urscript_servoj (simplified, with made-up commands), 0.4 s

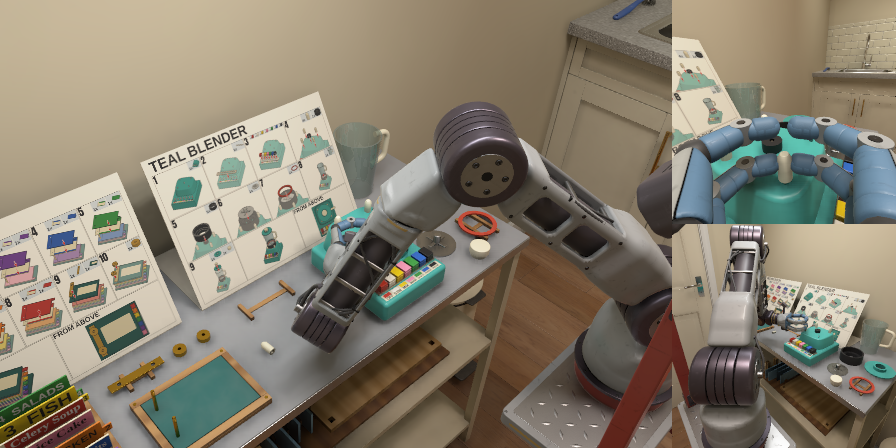R joints -49 46 108 -70 99 -115, 774 179 142, 46 -89 0, -89 -46 0, 5, tips 19 -11 130, 18 11 131, -18 12 131, -18 -12 131. Torso joints 314. Base. Camera 139 881 924, 56 -54 -63, -68 -73 2
servoj([-0.8570, 0.7981, 1.8886, -1.2235, 1.7354, -2.0003])
rq_move(244)
set_thumb([0.019, -0.011, 0.130])
set_index([0.018, 0.011, 0.131])
set_middle([-0.018, 0.012, 0.131])
set_ring([-0.018, -0.012, 0.131])
set_torso([0.314])
set_base([0.000, 0.000, 0.0000])

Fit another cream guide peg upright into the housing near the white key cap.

servoj([-0.8573, 0.8103, 1.8862, -1.2218, 1.7330, -1.9914])
set_thumb([0.019, -0.010, 0.130])
set_middle([-0.018, -0.001, 0.124])
set_ring([-0.018, 0.000, 0.125])
